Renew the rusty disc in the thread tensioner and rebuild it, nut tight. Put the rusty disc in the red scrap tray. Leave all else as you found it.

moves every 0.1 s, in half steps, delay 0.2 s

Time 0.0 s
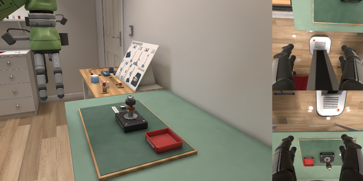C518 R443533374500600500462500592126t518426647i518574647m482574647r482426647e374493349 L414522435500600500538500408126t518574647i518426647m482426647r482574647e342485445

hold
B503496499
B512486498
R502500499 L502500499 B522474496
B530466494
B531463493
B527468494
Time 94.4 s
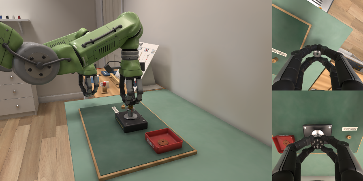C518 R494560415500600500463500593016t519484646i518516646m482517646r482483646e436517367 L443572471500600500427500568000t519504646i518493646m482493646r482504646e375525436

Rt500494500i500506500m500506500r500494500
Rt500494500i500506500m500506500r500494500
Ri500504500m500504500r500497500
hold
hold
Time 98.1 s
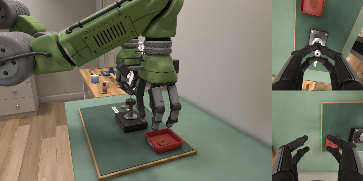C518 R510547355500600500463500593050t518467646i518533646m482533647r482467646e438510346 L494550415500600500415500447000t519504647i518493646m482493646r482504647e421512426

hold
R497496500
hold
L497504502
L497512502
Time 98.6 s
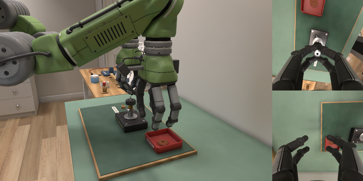C518 R510547355500600500463500593050t518467646i518533646m482533647r482467646e438510346 L494550415500600500415500447000t519504647i518493646m482493646r482504647e421512426

L497516502
L497516502
L496516501
L497514500
L497510500
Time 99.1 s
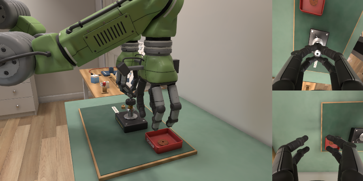C518 R510547355500600500463500593050t518467646i518533646m482533647r482467646e438510346 L494554415500600500415500447000t519504647i518493646m482493646r482504647e421514426

L497504502t499489494i500516492m500515492r500484491
Lt499490495i500514493m500514494r500486493
hold
Lt500489495i500515493m500515493r500485493
L497500502502522499500t500483490i500524486m500524486r500476485
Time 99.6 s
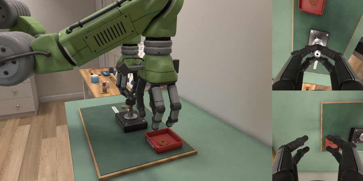C518 R510547355500600500463500593050t518467646i518533646m482533647r482467646e438510346 L494556415500600499415500447000t519504646i518493646m482493646r482504646e420514426

L497500502502564499500t500475484i500535476m500535476r500465475
L497498502500596500500t500473482i500538473m500537473r500463472
L497498502500606500500
L497498502500608500500r500463472
L497498502500610500500
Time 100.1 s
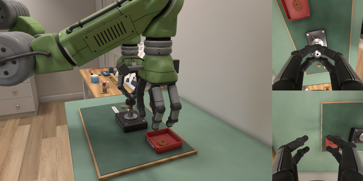C518 R510547355500600500463500593050t518467646i518533646m482533647r482467646e438510346 L494556415500600500400500494000t519502645i518494646m482494646r482503646e420514426

L498498501500610500500
L498498501500608500500i500537473
L497498500500608500500
L497498500500608500500
L497498500502608499500i500538472
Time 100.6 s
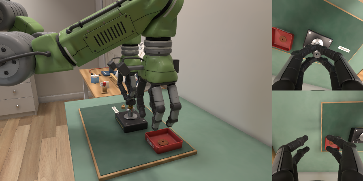C518 R510547355500600500463500593050t518467646i518533646m482533647r482467646e438510346 L494556415500600500440500580000t520501645i518494646m482494646r482503646e420513426

L496498501500608500500
L496498501500608500500
L496498501500608500500
L496498501500608500500
L496498501500608500500
